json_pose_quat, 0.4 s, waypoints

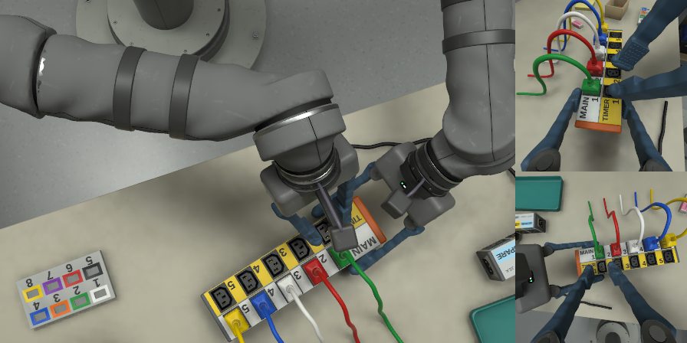R 694 75 104, 42 7 -91, 17 -99 0, 28. L 721 99 33, 22 -68 -70, -98 -17 -14, 78. Camera 690 -20 854, -12 5 -99, 38 93 0
{"right": {"position": [0.694, 0.075, 0.104], "rotation": [0.018, -0.973, -0.083, -0.215], "gripper": 0.028}, "left": {"position": [0.721, 0.099, 0.033], "rotation": [0.198, 0.688, -0.613, 0.334], "gripper": 0.078}}

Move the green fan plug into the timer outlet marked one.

{"right": {"position": [0.700, 0.075, 0.090]}, "left": {"position": [0.721, 0.099, 0.030], "rotation": [0.197, 0.689, -0.613, 0.334], "gripper": 0.068}}
